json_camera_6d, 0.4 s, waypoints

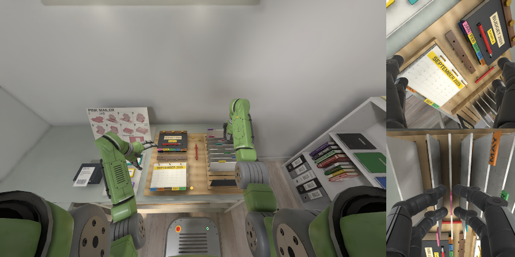R 220 58 805, 0 63 77, 2 77 -63, 8, tips 19 -12 146, 18 12 147, -18 12 146, -18 -12 146. L -258 147 710, 21 35 91, 53 -82 19, 126, tips 18 74 147, 18 -74 147, -18 -74 147, -18 74 147. Base. Camera 862, 0 -63 -77
{"right": {"position": [0.220, 0.058, 0.805], "rotation": [1.000, -0.013, 0.015, 0.019, 0.774, -0.633], "gripper": 0.008, "thumb": [0.019, -0.012, 0.146], "index": [0.018, 0.012, 0.147], "middle": [-0.018, 0.012, 0.146], "ring": [-0.018, -0.012, 0.146]}, "left": {"position": [-0.258, 0.147, 0.710], "rotation": [-0.819, -0.446, 0.360, 0.533, -0.823, 0.195], "gripper": 0.126, "thumb": [0.018, 0.074, 0.147], "index": [0.018, -0.074, 0.147], "middle": [-0.018, -0.074, 0.147], "ring": [-0.018, 0.074, 0.147]}, "base": [0.000, 0.000, 0.000]}

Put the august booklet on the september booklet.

{"right": {"position": [0.219, 0.082, 0.835], "rotation": [1.000, -0.011, 0.003, 0.011, 0.775, -0.632], "gripper": 0.008, "thumb": [0.019, -0.012, 0.146], "index": [0.018, 0.012, 0.147], "middle": [-0.018, 0.011, 0.146], "ring": [-0.018, -0.012, 0.146]}, "left": {"position": [-0.259, 0.147, 0.709], "rotation": [-0.819, -0.446, 0.360, 0.533, -0.823, 0.195], "gripper": 0.126, "thumb": [0.018, 0.074, 0.147], "index": [0.018, -0.074, 0.147], "middle": [-0.018, -0.074, 0.147], "ring": [-0.018, 0.074, 0.147]}, "base": [0.000, 0.000, 0.000]}
